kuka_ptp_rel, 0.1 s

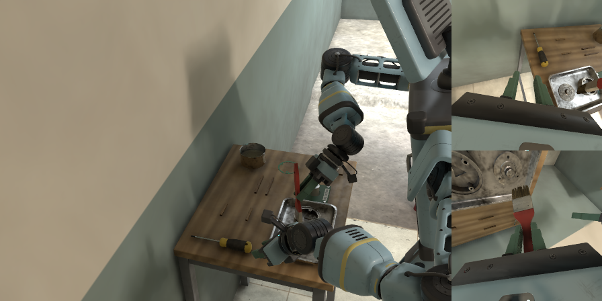R joints 108 6 -106 118 -144 62 -67, 388 133 178, 53 52 -67, -43 85 32, 18. L joints 27 94 -28 128 -111 33 22, 438 367 179, 64 -30 -70, -42 -91 0, 30. Torso joints 495. Base. Camera 209 1133 1053, 30 -76 -57, -94 -33 -7

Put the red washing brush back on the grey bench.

R: PTP_REL {A1 -2.47, A2 0.51, A3 2.27, A4 -1.07, A5 -0.76, A6 2.51, A7 6.08}
R: GRIP(0.3)
